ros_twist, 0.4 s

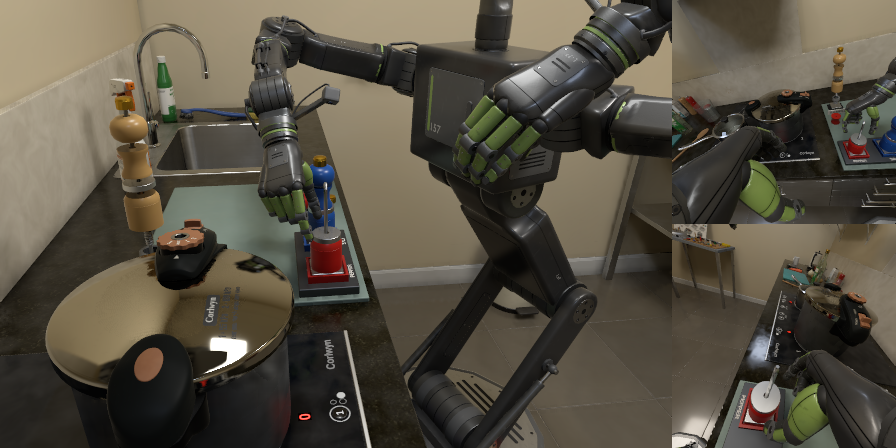R 447 102 120, -30 18 -94, 56 83 -2, 41, tips 15 7 125, 15 84 126, 7 43 74, -10 41 66, -21 39 59. L 335 370 298, 0 -38 -92, -100 0 0, 70, tips 15 -4 124, 21 -89 125, 4 -89 125, -13 -90 122, -27 -92 108. Base. Camera 747 791 487, -40 -80 -44, -89 45 0

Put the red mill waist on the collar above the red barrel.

right_twist: {linear: {x: 0.120, y: -0.040, z: -0.013}, angular: {x: 0.02, y: -0.02, z: -0.60}}
right_gripper: {position: 0.031}
right_thumb: {thumb_x: 0.000, thumb_y: 0.009, thumb_z: 0.000}
right_index: {index_x: 0.001, index_y: -0.008, index_z: 0.000}
right_middle: {middle_x: 0.000, middle_y: 0.000, middle_z: 0.000}
right_ring: {ring_x: 0.000, ring_y: 0.000, ring_z: 0.000}
right_little: {little_x: 0.000, little_y: 0.000, little_z: 0.000}
left_twist: {linear: {x: 0.001, y: 0.000, z: 0.000}, angular: {x: 0.00, y: 0.00, z: 0.00}}
left_gripper: {position: 0.071}
left_thumb: {thumb_x: 0.000, thumb_y: 0.000, thumb_z: 0.000}
left_index: {index_x: 0.000, index_y: 0.000, index_z: 0.000}
left_middle: {middle_x: 0.000, middle_y: 0.000, middle_z: 0.000}
left_ring: {ring_x: 0.000, ring_y: 0.000, ring_z: 0.000}
left_little: {little_x: 0.000, little_y: 0.000, little_z: 0.000}
cmd_vel: {linear: {x: 0.000, y: 0.000}, angular: {z: 0.000}}
